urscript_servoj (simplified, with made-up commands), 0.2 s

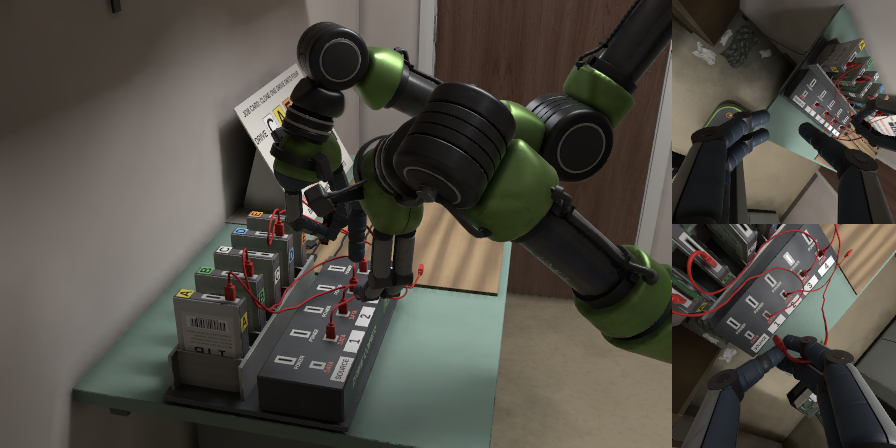R joints -29 30 89 4 -96 159, 566 26 267, -14 -29 -95, -63 -71 31, 0, tips 0 -8 144, 12 7 147, -12 -3 143. L joints 22 -1 133 59 -98 130, 467 224 323, 27 -27 -92, 52 -77 38, 32, tips 0 25 146, 12 -24 147, -12 -23 147. Torso joints 785. Base. Camera 314 878 690, 25 -87 -43, -96 -26 -2
right: servoj([-0.5053, 0.5153, 1.5585, 0.0631, -1.6824, 2.7750])
right: rq_move(255)
right: set_thumb([0.000, -0.008, 0.144])
right: set_index([0.012, 0.007, 0.147])
right: set_middle([-0.012, -0.003, 0.143])
left: servoj([0.3872, -0.0169, 2.3245, 1.0377, -1.7080, 2.2602])
left: rq_move(191)
left: set_thumb([0.000, 0.025, 0.146])
left: set_index([0.012, -0.024, 0.147])
left: set_middle([-0.012, -0.023, 0.147])
set_torso([0.785])
set_base([0.000, 0.000, 0.0000])

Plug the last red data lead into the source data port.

right: servoj([-0.5580, 0.5482, 1.5328, 0.0395, -1.6574, 2.8184])
right: set_thumb([0.000, 0.008, 0.136])
right: set_index([0.012, -0.010, 0.139])
right: set_middle([-0.012, -0.010, 0.139])
left: servoj([0.3884, -0.0168, 2.3242, 1.0386, -1.7086, 2.2599])
left: rq_move(190)
left: set_middle([-0.012, -0.024, 0.147])
